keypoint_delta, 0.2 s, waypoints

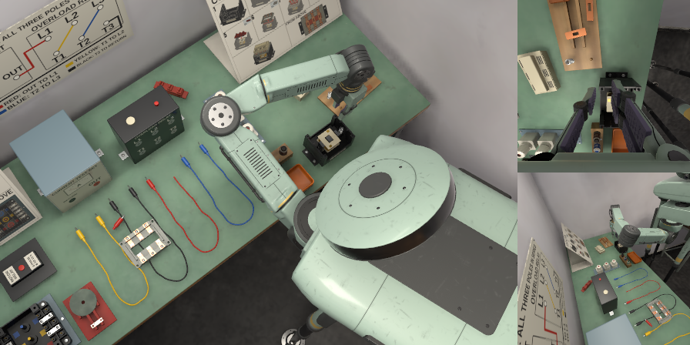R 267 1502 743, 0 100 0, 62 0 -79, 26. Base. Camera 1623, 2 94 34, 100 -2 0

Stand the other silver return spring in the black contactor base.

R490499556499500500499500500 B500500500
